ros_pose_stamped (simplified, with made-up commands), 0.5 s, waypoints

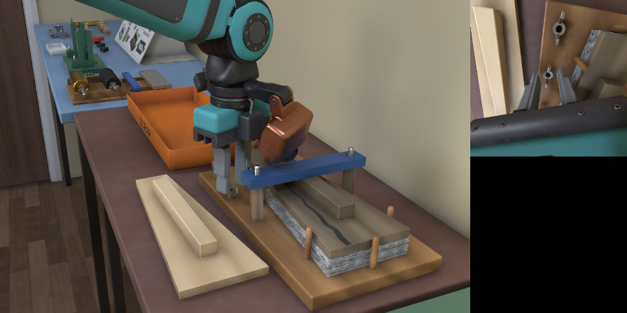R 588 258 46, 0 0 -100, 87 49 -1, 28. Camera 389 -408 389, 27 88 -40, 96 -29 0
pose: {position: {x: 0.5883, y: 0.2581, z: 0.0461}, orientation: {x: -0.506, y: -0.862, z: 0.003, w: 0.001}}
gripper: {position: 0.0279}

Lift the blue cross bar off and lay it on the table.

pose: {position: {x: 0.5938, y: 0.2520, z: 0.1441}, orientation: {x: -0.352, y: -0.927, z: 0.050, w: -0.120}}
